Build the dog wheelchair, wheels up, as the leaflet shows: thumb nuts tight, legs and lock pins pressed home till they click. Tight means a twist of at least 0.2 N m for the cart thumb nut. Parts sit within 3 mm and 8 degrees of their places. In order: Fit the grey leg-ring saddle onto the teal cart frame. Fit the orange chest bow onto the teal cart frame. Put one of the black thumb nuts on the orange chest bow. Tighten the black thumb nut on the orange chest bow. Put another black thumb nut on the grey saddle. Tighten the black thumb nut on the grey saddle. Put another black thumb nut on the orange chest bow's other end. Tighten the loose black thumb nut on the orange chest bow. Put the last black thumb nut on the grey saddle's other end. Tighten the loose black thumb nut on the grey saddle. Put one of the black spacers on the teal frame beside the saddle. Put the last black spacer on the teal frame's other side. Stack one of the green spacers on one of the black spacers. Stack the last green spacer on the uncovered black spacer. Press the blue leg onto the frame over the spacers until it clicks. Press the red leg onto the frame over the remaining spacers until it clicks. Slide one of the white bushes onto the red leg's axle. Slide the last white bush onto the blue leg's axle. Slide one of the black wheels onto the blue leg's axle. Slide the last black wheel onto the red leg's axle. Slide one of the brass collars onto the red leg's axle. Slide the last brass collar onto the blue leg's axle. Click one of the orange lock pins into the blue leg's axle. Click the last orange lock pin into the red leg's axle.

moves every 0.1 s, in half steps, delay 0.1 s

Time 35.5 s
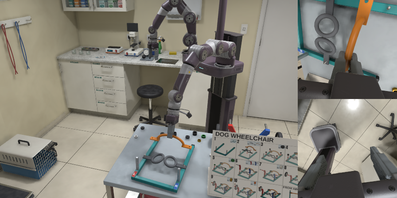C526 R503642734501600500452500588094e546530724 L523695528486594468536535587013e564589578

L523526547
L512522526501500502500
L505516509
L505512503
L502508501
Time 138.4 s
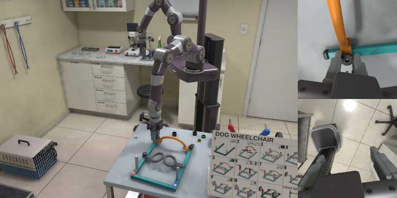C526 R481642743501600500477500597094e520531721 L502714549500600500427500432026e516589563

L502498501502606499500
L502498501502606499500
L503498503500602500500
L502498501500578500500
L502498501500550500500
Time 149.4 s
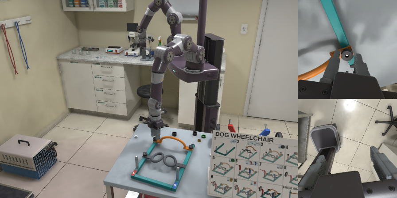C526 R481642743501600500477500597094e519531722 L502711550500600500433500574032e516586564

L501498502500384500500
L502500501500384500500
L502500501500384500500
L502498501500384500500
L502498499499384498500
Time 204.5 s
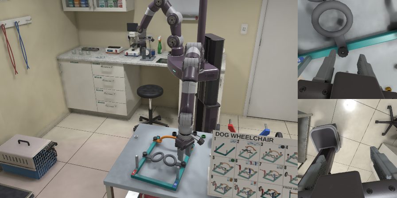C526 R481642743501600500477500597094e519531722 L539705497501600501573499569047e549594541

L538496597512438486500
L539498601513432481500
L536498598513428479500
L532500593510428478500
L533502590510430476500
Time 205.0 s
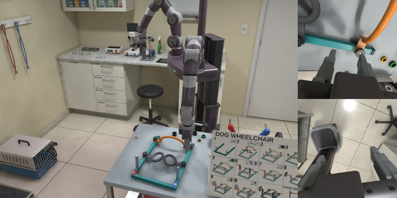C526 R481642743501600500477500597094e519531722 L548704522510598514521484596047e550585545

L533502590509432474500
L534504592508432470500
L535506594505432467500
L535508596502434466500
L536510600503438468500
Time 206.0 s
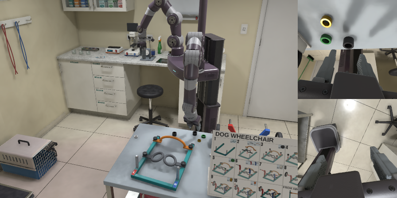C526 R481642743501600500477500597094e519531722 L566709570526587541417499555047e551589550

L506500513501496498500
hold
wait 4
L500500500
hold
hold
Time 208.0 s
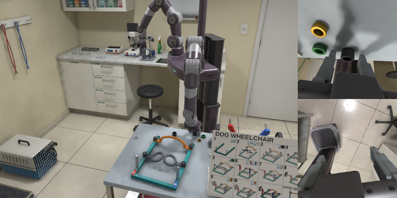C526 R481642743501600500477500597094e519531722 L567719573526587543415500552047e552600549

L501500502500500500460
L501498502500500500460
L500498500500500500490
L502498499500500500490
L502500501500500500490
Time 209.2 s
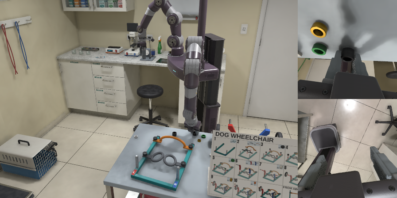C526 R481642743501600500477500597094e519531722 L567719573526587542415500552026e552600549

L495454485500514506500
L491458469498522509500
L485466442496536514500
L477476417493548519500
L471482404492558521500
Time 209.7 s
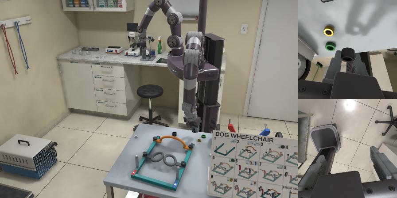C526 R481642743501600500477500597094e519531722 L564708560526591531433494574026e550586550

L468482401491566519500
L470482407491568517500
L471482411488570516500
L472482412487570512500
L470482415488570508500
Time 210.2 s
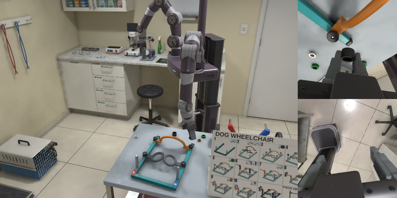C526 R481642743501600500477500597094e519531722 L556704536524597508487494599026e547581550

L468482416487572506500
L466482416488572502500
L464480415487570500500
L462480415485570498500
L460478414484570494500
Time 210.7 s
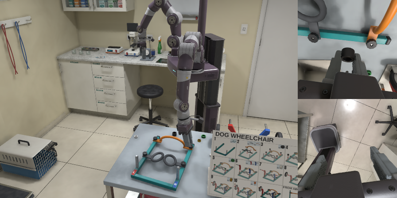C526 R481642743501600500477500597094e519531722 L545698510518596480559506580026e544579549

L457478413483570491500
L455476407481568487500
L452474404481566487500
L454476409483556486500
L459478420486544488500
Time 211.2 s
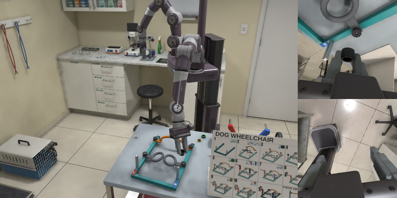C526 R481642743501600500477500597094e519531722 L533692485510590457596504529026e541583547

L470484442489530493500
L483488463493516496500
L492490480495508497500
L495494491
L499496496500502500500
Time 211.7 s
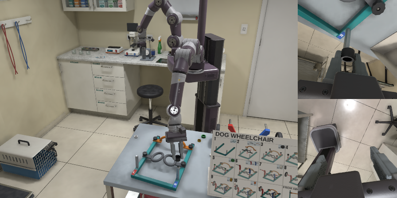C526 R481642743501600500477500597094e519531722 L528690475507587451599500513026e540585545

hold
hold
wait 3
L501496504
hold
hold
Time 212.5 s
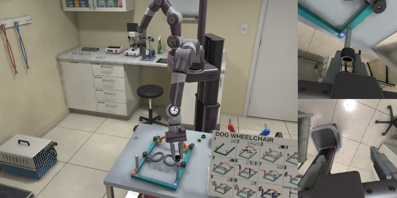C526 R481642743501600500477500597094e519531722 L528689475506587451599500513026e539585544

hold
L504508486498500501500
L505516469
L504514472499500502500
L502508480
L503506491498500501500
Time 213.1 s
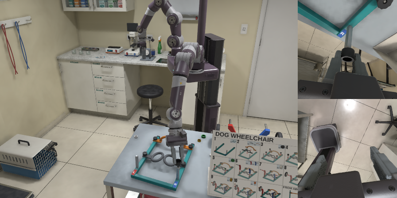C526 R481642742501600500477500597094e519531722 L528693470506587451599501513026e540591542

L502506499
L501506502
L501508502
L501508502
L502506501
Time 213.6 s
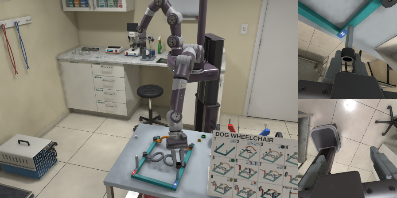C526 R481642743501600500477500597094e519531722 L528695469506586450599501513026e540594541

L502502501
hold
hold
L501514502
L501534502
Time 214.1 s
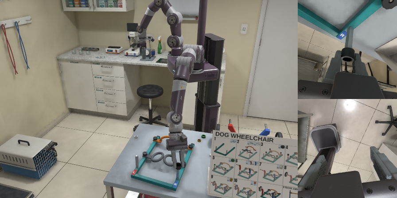C526 R481642743501600500477500597094e519531722 L528696469506586450599501513026e540594541

L501548502
L500554500498500501500
L499550502
L499540502
L501526502
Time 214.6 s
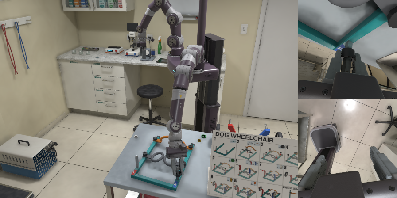C526 R481642742501600500477500597094e519531722 L528710469506586450599501513026e540610542

L501514502498500501516
L501504502500500500500
hold
hold
L502492501
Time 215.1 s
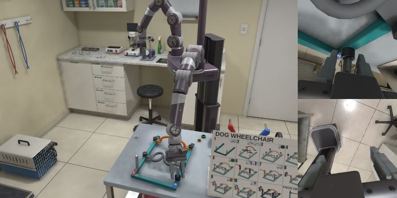C526 R481642743501600500477500597094e519531722 L528714469506586450599500513042e540612542

L502472501
L501448502
L501424502
L502412506500500500505
L503416511502496501500
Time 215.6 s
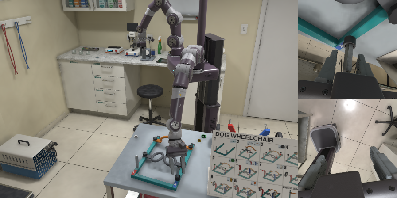C526 R481642742501600500477500597094e519531722 L528704468506586450599501513042e540602541

L504434522505494503500
L503460545507490504500
L505480572510484505500
L507490598512476507500
L508494619515470508500
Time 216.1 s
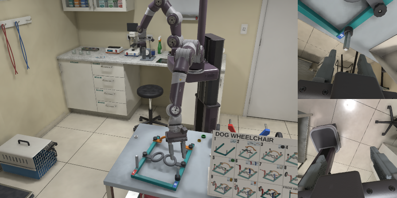C526 R481642742501600500477500597094e519531722 L528689477507589454598503521047e540583545

L509498629516464506500
L510500631518458503500
L512500630515454502500
L511502628514454498500
L513506628510452493500
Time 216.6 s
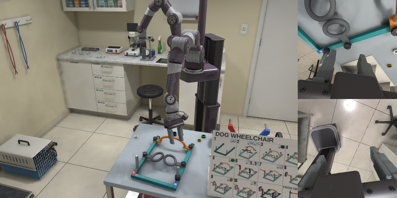C526 R481642743501600500477500597094e519531722 L530689514516594471582504557047e534571558

L513510628507452489500
L512520624502456487500
L513530619498456486500
L513542613493460485500
L513552607492464486500
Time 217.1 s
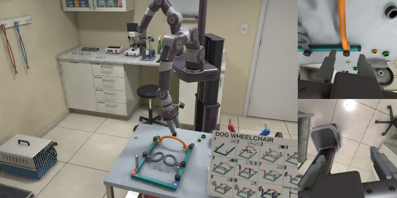C526 R481642743501600500477500597094e519531722 L532694547535592483550497586047e523576571

L512552597492470488500
L510548583493478490500
L508538560494486493500
L505524538497490497500
L504514522
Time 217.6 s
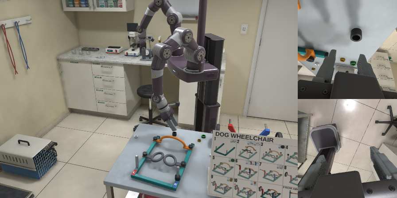C526 R481642743501600500477500597094e519531722 L534707568548586485530500595047e513589582

L503508511500498500500
hold
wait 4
L502500499
hold
hold
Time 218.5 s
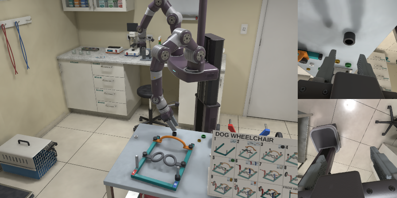C526 R481642743501600500477500597094e519531722 L535709570549586486529500596047e512590583

hold
L502520499
L502538499501500502500
L502538499
L502532499
L502524499
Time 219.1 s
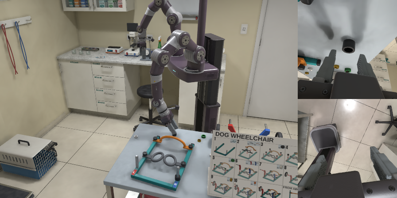C526 R481642743501600500477500597094e519531722 L535716570548586486528500596047e512598582

L502518501
hold
hold
hold
L502500499498500501460
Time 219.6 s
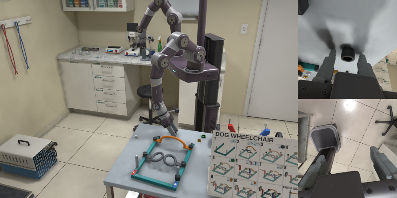C526 R481642743501600500477500597094e519531722 L535719570548587486529500596047e512600582

L502500499498500501460
L502498499500500500460
L500498500501500502490
L502500499500500500490
L502498501500500500490
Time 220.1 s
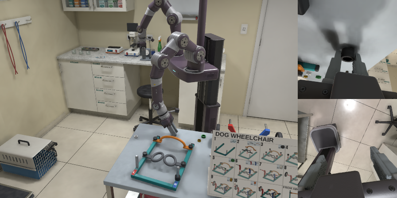C526 R481642743501600500477500597094e519531722 L535719570548587485529500596027e512600582

hold
hold
L502500499
hold
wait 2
L502476499500502500500
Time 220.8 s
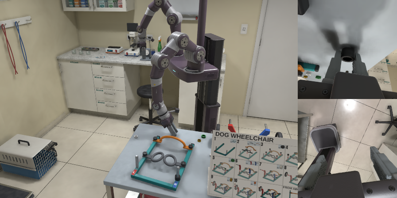C526 R481642743501600500477500597094e519531722 L535720570548587486529500596027e512600582

L499454498502504501500
L492448488505510503500
L481448470506516505500
L462450449509526508500
L448454432509534510500
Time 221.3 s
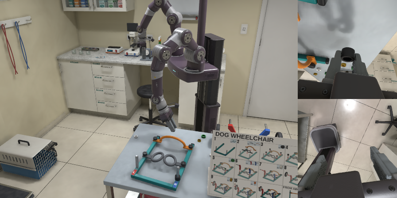C526 R481642743501600500477500597094e519531722 L531707565543589484539498592027e514589581

L439452422507542510500
L435452417507550510500
L435456415505554511500
L432460412501558510500
L431468410497560509500
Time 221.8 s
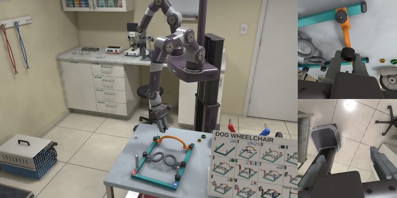C526 R481642743501600500477500597094e519531722 L511694541522594474579498561027e517575572

L429474409493560506500
L428482407490558503500
L428488407488554502500
L428492405485552500500
L429494409484546501500
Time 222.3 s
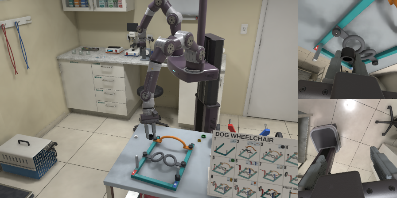C526 R481642743501600500477500597094e519531722 L491690515503591460599502511027e516578565

L438496418485536500500
L446496431487528500500
L460496449489520499500
L476498470494510500500
L487498483496504501500
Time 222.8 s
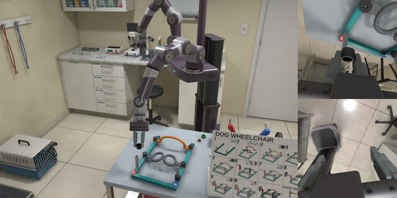C526 R481642743501600500477500597094e519531722 L479689498494587452599500488027e514586560

L493498492498502501500
hold
hold
hold
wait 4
L499506484498500501500
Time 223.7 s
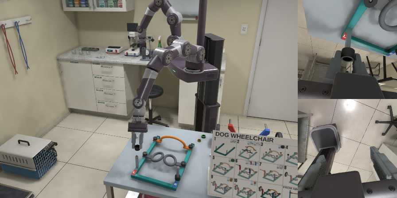C526 R481642743501600500477500597094e519531722 L478690496493587451599500487027e514588559

L497514468
L497516470499502502500
L498510480
L499506490
L499506498
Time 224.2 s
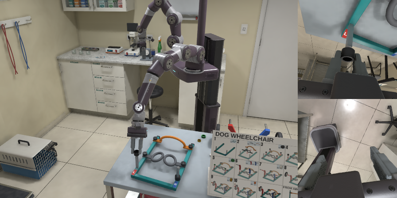C526 R481642742501600500477500597094e519531722 L477693490492586450599501486027e514594557

L501508502
L501508502
L502508501
L502506501
hold
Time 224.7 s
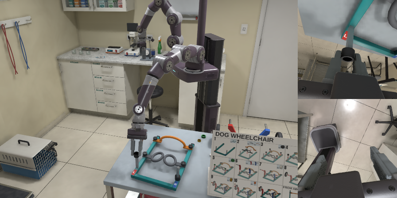C526 R481642743501600500477500597094e519531722 L477696490492586450599501486027e514597556

hold
hold
hold
L502516501
L502534501
L500548500
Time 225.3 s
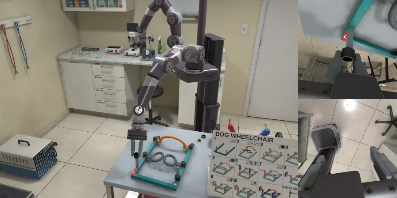C526 R481642743501600500477500597094e519531722 L477699490492586450599501486027e514601556

L500554500498498501500
L500552500
L500544500
L502528501
L502512501498500501515
